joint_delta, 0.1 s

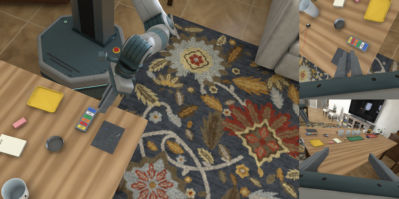R joints 32 26 -19 122 -119 62 -16, 645 -62 226, 56 78 -26, 83 -55 13, 128. L joints 20 52 18 96 -117 101 131, 581 598 110, 45 -18 -87, -69 -69 -21, 9. Torso joints 647. Camera 1008 937 1070, -48 -20 -85, -52 85 10

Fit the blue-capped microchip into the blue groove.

R501500500501501501500500 L627503353410447570700501
